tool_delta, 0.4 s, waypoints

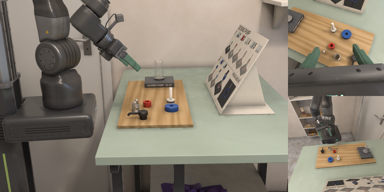R -53 288 1231, 62 72 31, 44 0 -90, 80. Camera 475, -1 31 95, 100 3 0

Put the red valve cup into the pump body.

R460471621492494509472
